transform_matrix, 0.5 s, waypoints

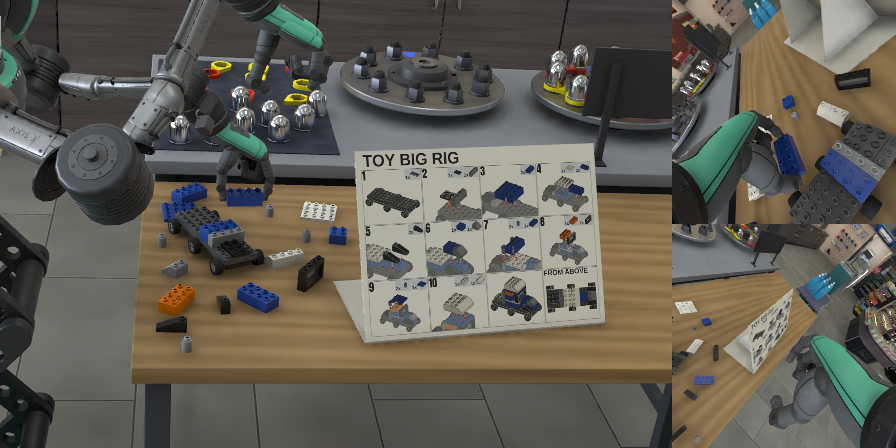R 500 -131 416, 0 0 -100, 96 29 0, 36, tips 15 12 112, 15 82 114, 6 43 74, -10 40 66, -21 39 59. L 472 215 86, 0 0 -100, -100 -8 0, 39, tips 15 -9 124, 15 -82 125, 7 -45 63, -10 -42 56, -22 -42 51. Base. Camera 344 -1588 969, 14 88 -46, 99 -12 8
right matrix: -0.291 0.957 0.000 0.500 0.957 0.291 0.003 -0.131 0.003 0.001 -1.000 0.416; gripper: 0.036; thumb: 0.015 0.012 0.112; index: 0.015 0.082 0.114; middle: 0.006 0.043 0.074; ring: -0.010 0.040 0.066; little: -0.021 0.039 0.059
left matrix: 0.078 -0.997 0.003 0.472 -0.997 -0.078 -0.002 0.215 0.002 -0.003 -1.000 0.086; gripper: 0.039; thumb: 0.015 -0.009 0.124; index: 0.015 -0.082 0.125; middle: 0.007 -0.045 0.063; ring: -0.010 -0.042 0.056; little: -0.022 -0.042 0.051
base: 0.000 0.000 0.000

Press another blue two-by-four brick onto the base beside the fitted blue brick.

right matrix: -0.296 0.955 0.006 0.500 0.955 0.296 0.004 -0.131 0.002 0.007 -1.000 0.417; gripper: 0.037; thumb: 0.015 0.011 0.112; index: 0.015 0.082 0.113; middle: 0.006 0.044 0.073; ring: -0.010 0.041 0.066
left matrix: 0.408 -0.913 0.008 0.424 -0.913 -0.408 -0.003 0.185 0.006 -0.006 -1.000 0.087; gripper: 0.024; thumb: 0.017 -0.034 0.121; index: 0.017 -0.057 0.121; ring: -0.011 -0.042 0.056
